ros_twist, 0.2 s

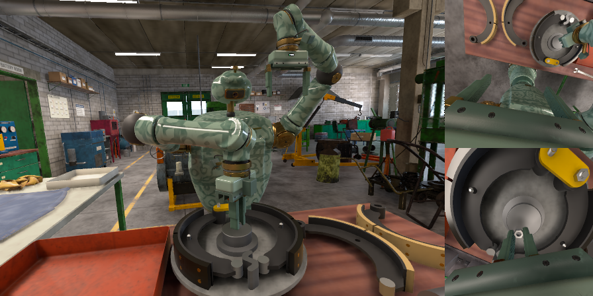R 555 -72 110, 0 -1 -100, -72 70 0, 18. L 389 138 437, 0 0 -100, 0 -100 0, 110. Base. Camera 1017 -167 358, -98 14 -14, 14 99 -4

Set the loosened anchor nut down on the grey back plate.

right_twist: {linear: {x: 0.001, y: 0.002, z: -0.059}, angular: {x: 0.00, y: 0.00, z: 0.00}}
right_gripper: {position: 0.000}
left_twist: {linear: {x: 0.000, y: 0.000, z: 0.000}, angular: {x: 0.00, y: 0.00, z: 0.00}}
left_gripper: {position: 0.110}
cmd_vel: {linear: {x: 0.000, y: 0.000}, angular: {z: 0.00}}
